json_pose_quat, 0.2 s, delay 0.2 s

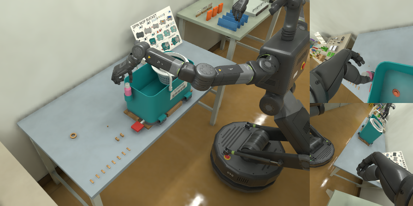R 454 -322 985, 0 -1 -100, 6 100 -1, 0, tips 16 43 124, 24 52 125, 6 49 125, -10 42 60, -21 40 55. L 573 659 984, 0 -4 -100, -71 -71 2, 45, tips 19 -8 126, 24 -68 126, 6 -68 125, -10 -40 66, -21 -39 59. Base. Camera -224 1315 1848, 47 -53 -71, -75 -66 0
{"right": {"position": [0.454, -0.322, 0.985], "rotation": [0.001, -0.028, -1.000, 0.003], "gripper": 0.000, "thumb": [0.016, 0.043, 0.124], "index": [0.024, 0.052, 0.125], "middle": [0.006, 0.049, 0.125], "ring": [-0.010, 0.042, 0.060], "little": [-0.021, 0.040, 0.055]}, "left": {"position": [0.573, 0.659, 0.984], "rotation": [0.016, 0.923, -0.383, 0.008], "gripper": 0.045, "thumb": [0.019, -0.008, 0.126], "index": [0.024, -0.068, 0.126], "middle": [0.006, -0.068, 0.125], "ring": [-0.010, -0.040, 0.066], "little": [-0.021, -0.039, 0.059]}, "base": [0.000, 0.000, 0.000]}

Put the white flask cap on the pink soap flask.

{"right": {"position": [0.453, -0.322, 0.987], "rotation": [0.000, -0.029, -1.000, 0.003], "thumb": [0.016, 0.045, 0.123], "index": [0.024, 0.049, 0.125]}, "left": {"position": [0.572, 0.659, 0.981], "rotation": [0.008, 0.924, -0.383, 0.010], "gripper": 0.029, "thumb": [0.015, -0.025, 0.125]}}
